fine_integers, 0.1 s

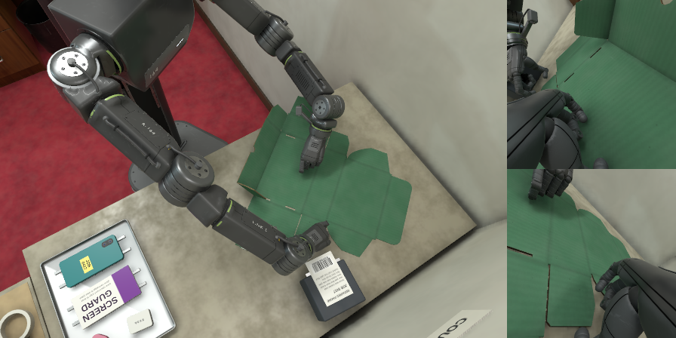R 669 -170 10, 6 12 -99, 42 90 13, 31, tips 13 9 91, 13 69 91, 6 36 62, -9 33 55, -18 33 50. L 550 37 1, 0 0 -100, -17 99 0, 31, tips 13 -9 91, 13 -70 91, 5 -37 63, -8 -34 55, -18 -33 50. Base. Camera 597 -437 950, -17 36 -92, 88 48 3
66907,-17017,1002,6798,30286,2037,3142,1254,890,9092,1294,6935,9139,551,3649,6222,-851,3324,5527,-1835,3266,4983,54953,3680,122,-2626,31285,11,3117,1258,-933,9077,1269,-6963,9121,489,-3657,6280,-808,-3404,5503,-1826,-3267,4982,0,0,0

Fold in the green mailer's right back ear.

65099,-17050,360,7484,30098,2093,3134,1317,881,9086,1294,6948,9142,486,3666,6273,-862,3337,5598,-1807,3265,5016,54818,3721,-516,-2680,31324,-35,3325,1445,-780,9088,1195,-6967,9204,490,-3658,6290,-811,-3410,5495,-1817,-3266,4972,1,4,-1
